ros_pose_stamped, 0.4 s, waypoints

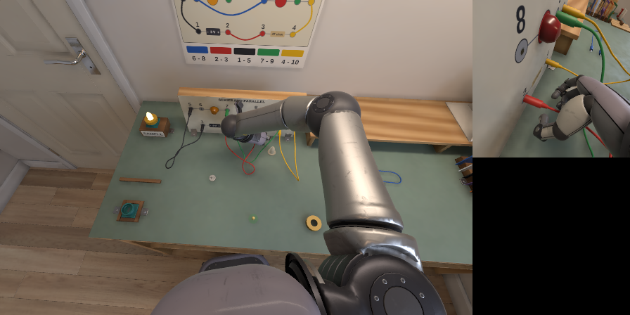R 565 -150 42, 51 -1 -86, -32 -93 -19, 20, tips 13 17 91, 14 62 91, 5 36 62, -8 33 55. Base. Head -8 60. Camera 118 -11 681, 50 -7 -87, -14 -99 0
pose: {position: {x: 0.5648, y: -0.1501, z: 0.0420}, orientation: {x: -0.946, y: 0.183, z: -0.262, w: 0.048}}
gripper: {position: 0.0197}
thumb: {thumb_x: 0.0135, thumb_y: 0.0168, thumb_z: 0.0905}
index: {index_x: 0.0139, index_y: 0.0619, index_z: 0.0912}
middle: {middle_x: 0.0049, middle_y: 0.0363, middle_z: 0.0619}
ring: {ring_x: -0.0083, ring_y: 0.0333, ring_z: 0.0549}
base: {forward: 0.0000, left: 0.0000, turn_left: 0.000}
head: {pan: -0.144, tilt: 1.046}

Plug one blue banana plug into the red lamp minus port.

pose: {position: {x: 0.5575, y: -0.1495, z: 0.0565}, orientation: {x: -0.946, y: 0.183, z: -0.262, w: 0.048}}
gripper: {position: 0.0201}
thumb: {thumb_x: 0.0134, thumb_y: 0.0164, thumb_z: 0.0904}
index: {index_x: 0.0138, index_y: 0.0619, index_z: 0.0910}
middle: {middle_x: 0.0048, middle_y: 0.0364, middle_z: 0.0621}
ring: {ring_x: -0.0083, ring_y: 0.0334, ring_z: 0.0551}
base: {forward: 0.0001, left: 0.0000, turn_left: 0.000}
head: {pan: -0.147, tilt: 1.045}
